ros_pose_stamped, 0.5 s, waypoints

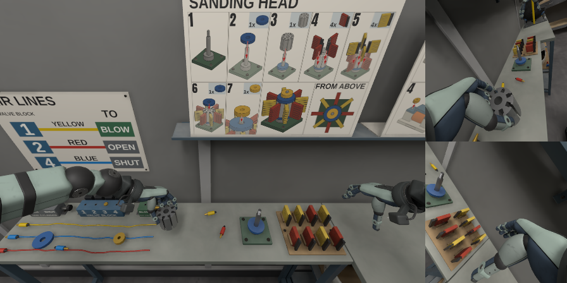R 452 -409 203, -1 1 -100, 98 18 -1, 81, tips 13 -10 103, 18 89 104, 3 90 105, -11 90 102. L 485 142 140, -27 -30 -92, -73 69 -1, 35, tips 12 -7 105, 13 -71 105, 5 -37 53, -8 -35 48. Base. Head 0 35. Camera 143 0 653, 82 0 -57, 0 -100 0
right_pose: {position: {x: 0.4521, y: -0.4088, z: 0.2032}, orientation: {x: -0.642, y: -0.767, z: 0.000, w: 0.005}}
right_gripper: {position: 0.0806}
right_thumb: {thumb_x: 0.0125, thumb_y: -0.0104, thumb_z: 0.1033}
right_index: {index_x: 0.0177, index_y: 0.0890, index_z: 0.1043}
right_middle: {middle_x: 0.0033, middle_y: 0.0896, middle_z: 0.1053}
right_ring: {ring_x: -0.0105, ring_y: 0.0899, ring_z: 0.1022}
left_pose: {position: {x: 0.4850, y: 0.1420, z: 0.1399}, orientation: {x: 0.387, y: -0.899, z: 0.084, w: 0.188}}
left_gripper: {position: 0.0347}
left_thumb: {thumb_x: 0.0124, thumb_y: -0.0068, thumb_z: 0.1046}
left_index: {index_x: 0.0133, index_y: -0.0708, index_z: 0.1055}
left_middle: {middle_x: 0.0051, middle_y: -0.0374, middle_z: 0.0533}
left_ring: {ring_x: -0.0082, ring_y: -0.0345, ring_z: 0.0478}
base: {forward: 0.0000, left: 0.0000, turn_left: 0.000}
head: {pan: -0.002, tilt: 0.609}

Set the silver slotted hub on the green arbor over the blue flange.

right_pose: {position: {x: 0.4518, y: -0.4092, z: 0.2030}, orientation: {x: -0.642, y: -0.767, z: -0.001, w: 0.005}}
left_pose: {position: {x: 0.4946, y: 0.0162, z: 0.1678}, orientation: {x: 0.412, y: -0.887, z: 0.091, w: 0.187}}
left_gripper: {position: 0.0197}
left_thumb: {thumb_x: 0.0151, thumb_y: -0.0371, thumb_z: 0.0988}
left_index: {index_x: 0.0150, index_y: -0.0410, index_z: 0.0993}
left_middle: {middle_x: 0.0051, middle_y: -0.0376, middle_z: 0.0529}
left_ring: {ring_x: -0.0082, ring_y: -0.0356, ring_z: 0.0466}
base: {forward: -0.0002, left: 0.0000, turn_left: 0.000}
